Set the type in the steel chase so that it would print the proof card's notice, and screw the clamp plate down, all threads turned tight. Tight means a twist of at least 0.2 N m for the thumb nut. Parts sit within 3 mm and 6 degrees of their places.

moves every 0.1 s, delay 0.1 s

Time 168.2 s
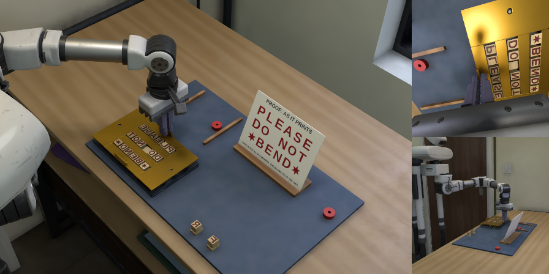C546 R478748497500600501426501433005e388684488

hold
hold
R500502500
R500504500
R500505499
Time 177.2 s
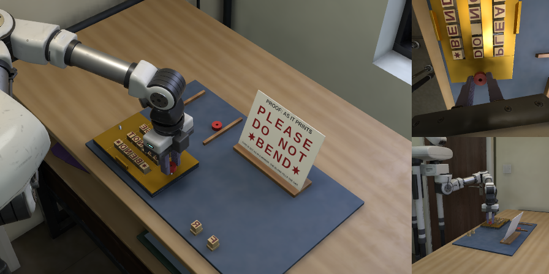C546 R482747467500600501564499577025e396673488

R500505501
R500506500
R500506499
R500505500
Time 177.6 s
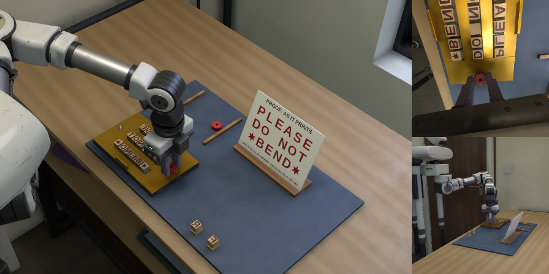C546 R482749467500600501564499577025e396674489

R500503500
hold
hold
R500501500500524500500
R500501500500549499500
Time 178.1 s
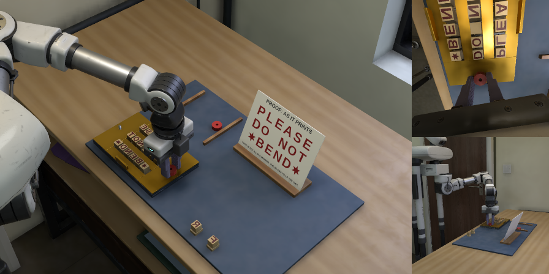C546 R482749467500600501564499577025e396674489

R500501500500563499500
R500501500500564499500
R500501500500564500500
R501501500500565499500e498508501
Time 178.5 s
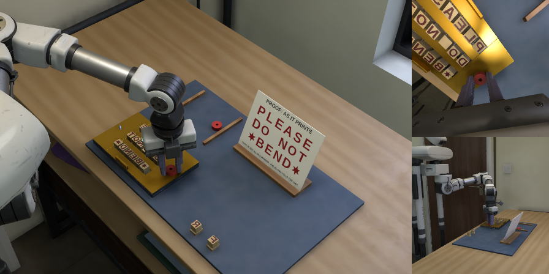C546 R482749467500600501600500503025e396675489

R501501500500564499500
R501501500500564499500
R501501500500564499500
R501501500500564499500
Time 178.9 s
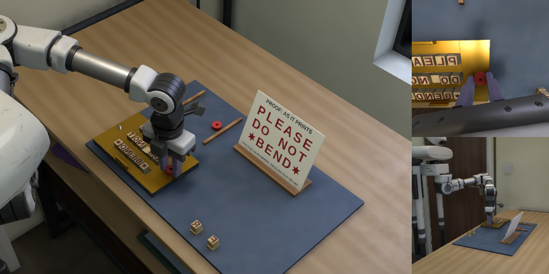C546 R482749467500600501574501433025e395677489

R501501500500564499500
R501501500500564499500e498507500
R501501500500564499500
R501501499500564499500
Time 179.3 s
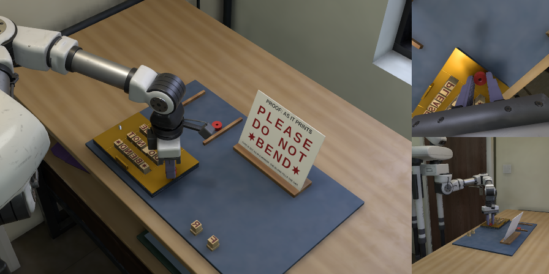C546 R482750467500600501485501401025e395679489

R501501499500564499500
R501501499499564500500
R501501499500564500500
R501501499500564500500
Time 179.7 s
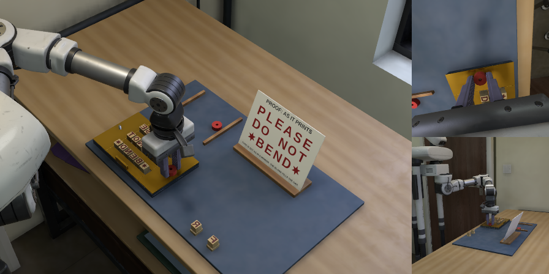C546 R482750467500600501414501448025e395679489

R501501499499564500500
R500501499499564500500
R500501499500564500500
R500501499500564500500e498506501
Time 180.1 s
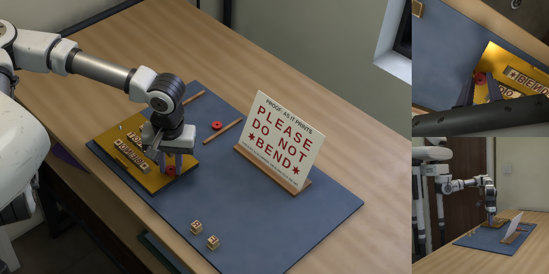C546 R482750467500600501406500533025e395680489

R500501499500564500500
R500501499500564500500
R500501499500564500500
R500501500500560500510
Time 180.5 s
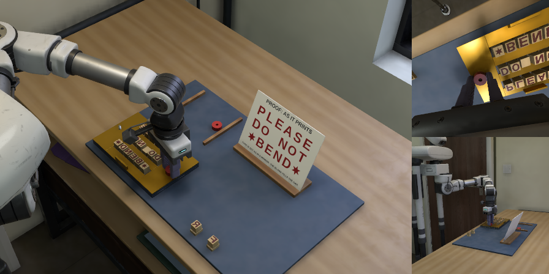C546 R482750467500600501455499589025e395681489

R500501500500540500500
R500501500500517500500
hold
hold
